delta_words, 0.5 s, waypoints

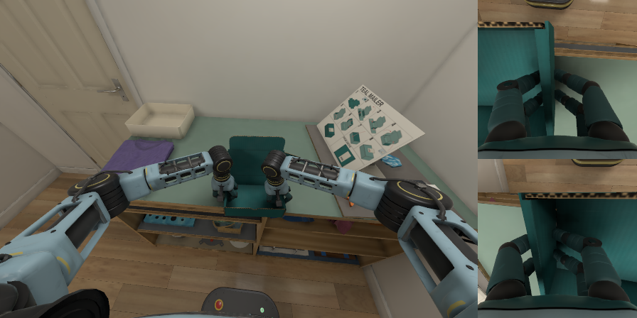R 160 590 331, 22 98 -1, -98 22 3, 3, tips 19 -21 130, 19 -1 126, -19 -1 127, -19 -21 130. L -58 586 345, 1 100 0, -100 1 4, 3, tips 19 0 128, 19 -19 129, -19 -19 129, -19 0 128. Base. Camera 615, 0 73 69, 100 0 0

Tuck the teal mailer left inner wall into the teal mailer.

R right 2 down 10 near 1 tipleft 1 close 3t500514495i500488493m500484490r500523491 L right 2 down 14 tipaway 1 tipleft 13 close 3t500489495i500517493m500518493r500479487 B500500500
